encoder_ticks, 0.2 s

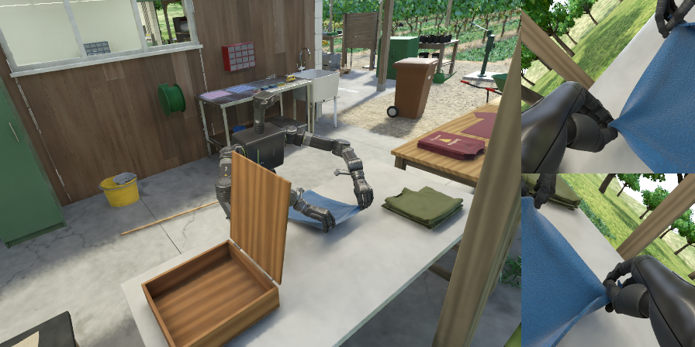R joints 95 38 -92 82 68 -30 23, 690 -115 74, 29 18 -94, 79 50 35, 0, tips 21 70 111, 21 76 126, 4 41 122, -13 47 122, -27 49 109. L joints 81 38 -70 81 66 -40 11, 690 129 73, 29 -19 -94, -79 51 -35, 0, tips 14 -39 124, 17 -54 126, 3 -50 126, -12 -47 121, -28 -49 109. Torso joints 192. Base. Camera 1468 -966 982, -73 49 -47, 59 80 -9
3128,2481,1004,2976,2821,1704,2314,0,21,70,111,21,76,126,4,41,122,-13,47,122,-27,49,109,2971,2479,1256,2970,2798,1591,2170,0,14,-39,124,17,-54,126,3,-50,126,-12,-47,121,-28,-49,109,192,0,0,2048

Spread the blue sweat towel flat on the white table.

3128,2482,1004,2978,2819,1703,2316,0,19,72,110,21,74,126,5,39,121,-13,47,122,-27,49,109,2971,2480,1256,2973,2796,1591,2173,0,19,-70,109,19,-36,119,5,-41,121,-12,-47,121,-28,-48,109,192,40,0,2049
